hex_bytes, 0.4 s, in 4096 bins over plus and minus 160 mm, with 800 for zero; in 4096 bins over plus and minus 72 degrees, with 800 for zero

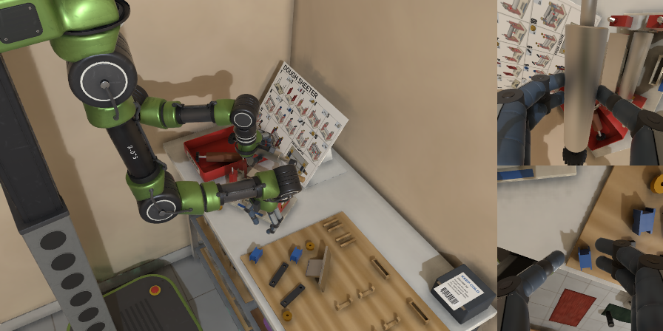R 41 1110 909, 2 100 0, 85 -2 -53, 34, tips 0 -26 145, 12 25 147, -12 25 147. L 39 979 1102, 36 75 56, -41 66 -62, 29, tips 0 24 144, 12 -22 146, -12 -22 146. Base. Camera 1223, 0 69 73, 100 0 0

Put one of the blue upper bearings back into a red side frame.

64E8359B481B7F9800B868008008008008008008008008007FC9D3A3574B7F97FDE37800800800800800800800800800800800800
